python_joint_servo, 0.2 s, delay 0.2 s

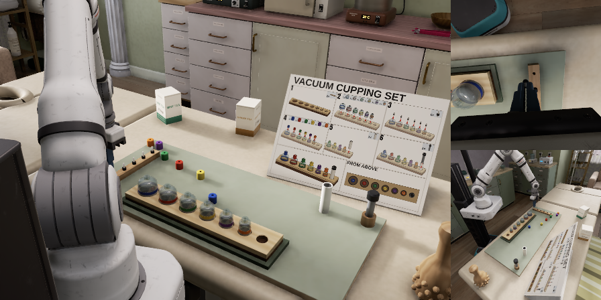R joints -24 40 109 0 31 45, 527 207 91, 0 0 -100, 36 93 0, 3. Torso joints 518. Base. Camera -394 -309 698, 86 18 -48, 21 -98 1
arm.servo_j([-0.418, 0.696, 1.901, -0.003, 0.542, 0.792])
arm.gripper.move(0.003)
torso.move(0.518)
base.move(0.000, 0.000, 0.000)

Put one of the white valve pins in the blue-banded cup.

arm.servo_j([-0.272, 0.556, 2.042, -0.005, 0.544, 0.648])
arm.gripper.move(0.000)
